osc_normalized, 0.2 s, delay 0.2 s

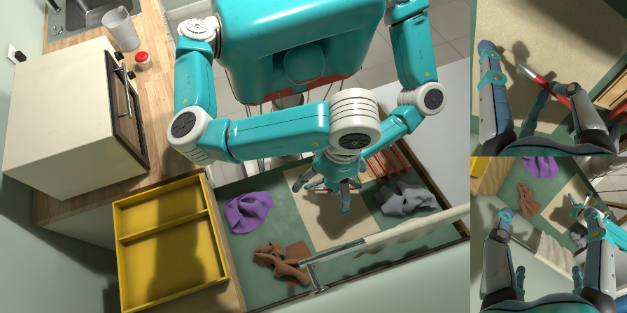R 476 -88 1208, 0 0 -100, 0 100 0, 126, tips 0 -73 123, 72 0 123, 0 72 123, -72 0 123. L 370 36 794, 0 2 -100, -96 29 0, 6, tips 0 11 124, 91 0 113, 0 -9 124, -91 0 113. Base. Camera 670 -264 1773, -48 0 -88, 25 96 -14

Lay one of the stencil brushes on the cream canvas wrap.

[0.000, 0.000, 0.000, 0.000, 0.000, 0.000, -1.00, 0.000, 0.000, 0.000, 0.000, 0.000, 0.000, 0.000, 0.000, 0.000, 0.000, 0.000, 0.000, 0.021, -0.030, -0.014, 0.002, 0.008, 0.173, 1.00, 0.000, 0.000, 0.000, 0.000, 0.000, 0.000, 0.000, 0.000, 0.000, 0.000, 0.000, 0.000, 0.000, 0.000, 0.000]
